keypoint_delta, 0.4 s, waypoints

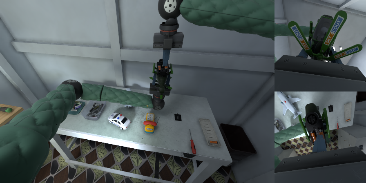R 127 221 473, 6 100 0, 98 -6 -17, 0. L 124 291 488, -1 -100 0, -99 1 15, 57. Base. Head 9 39. Camera 689, 0 64 77, 100 0 0

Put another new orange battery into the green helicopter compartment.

R500518496496501501505500499 L500499500509501499490501502 B500500500
